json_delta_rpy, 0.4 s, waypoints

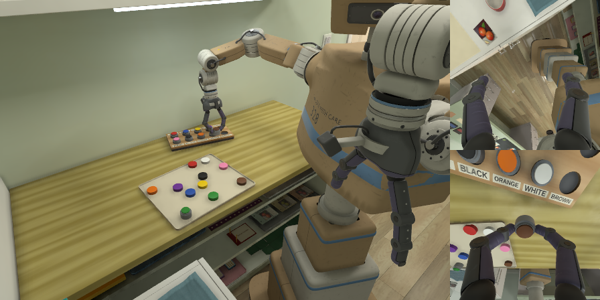R 330 -507 93, -7 16 -98, -92 -40 -1, 31, tips 0 -24 145, 0 23 146. L 224 341 370, 0 0 -100, 0 -100 0, 126, tips 0 75 146, 0 -74 147. Base. Camera 465 595 661, -13 -84 -52, -98 17 -3

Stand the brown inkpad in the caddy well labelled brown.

{"right": {"position": {"x": -41.8, "y": -78.6, "z": -15.1}, "rotation": {"roll": -0.4, "pitch": 0.3, "yaw": 11.7}, "grip": 0.13, "thumb": {"thumb_x": 0.0, "thumb_y": 17.3, "thumb_z": -5.9}, "index": {"index_x": 0.0, "index_y": -25.2, "index_z": -9.2}}, "left": {"rotation": {"roll": 0.0, "pitch": -0.1, "yaw": 0.0}}}
